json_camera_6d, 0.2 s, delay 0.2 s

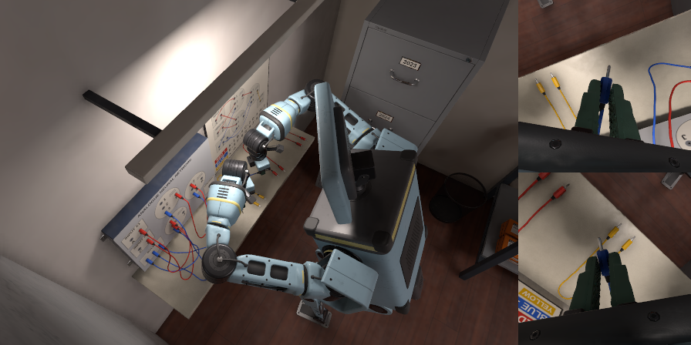R 10 -9 1359, 11 50 86, 38 78 -50, 11. L -71 124 1243, 4 63 77, -92 33 -22, 11. Base. Camera 1346, 1 -54 -84
{"right": {"position": [0.010, -0.009, 1.359], "rotation": [0.921, -0.376, 0.104, 0.376, 0.782, -0.497], "gripper": 0.011}, "left": {"position": [-0.071, 0.124, 1.243], "rotation": [0.401, 0.698, -0.593, -0.915, 0.335, -0.225], "gripper": 0.011}, "base": [0.000, 0.000, 0.000]}

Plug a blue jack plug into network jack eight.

{"right": {"position": [-0.014, -0.013, 1.325], "rotation": [0.582, -0.742, 0.333, 0.811, 0.499, -0.304], "gripper": 0.000}, "left": {"position": [-0.115, 0.142, 1.185], "rotation": [-0.191, 0.747, -0.636, -0.981, -0.173, 0.091], "gripper": 0.000}, "base": [0.000, 0.000, 0.000]}
